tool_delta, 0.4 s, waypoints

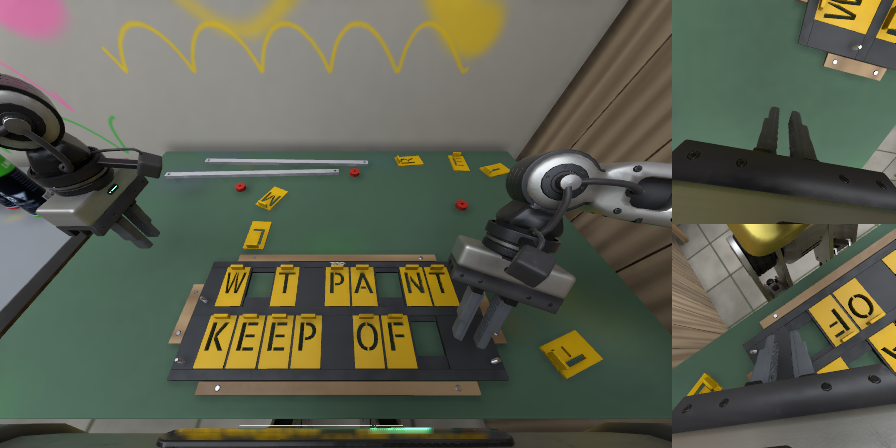R 183 327 84, -22 83 -52, -92 -1 38, 17. L -328 309 234, 0 100 0, 0 0 -100, 14. Base. Head 0 50. Camera 398, 0 76 65, 100 0 0

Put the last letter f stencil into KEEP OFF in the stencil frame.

R472387492545533454500 L500500500500500500500 B500500500
